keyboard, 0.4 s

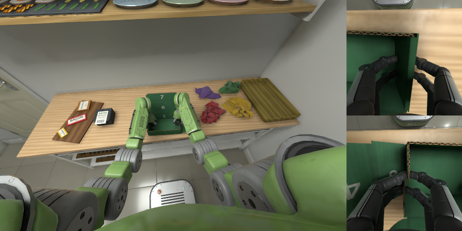R 49 752 453, 0 100 0, -99 0 -13, 0, tips 18 2 142, 18 15 143, -18 6 142, -18 -8 142. L -174 766 429, 0 100 0, -100 0 -8, 25, tips 18 20 145, 18 -21 145, -18 -22 145, -18 19 144. Base. Camera 1659, 0 83 56, 100 0 0

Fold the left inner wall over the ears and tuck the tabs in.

L> a4 x20 thumb 0 -6 -1 index 0 8 -2 middle 0 9 -3 ring 0 -8 -3
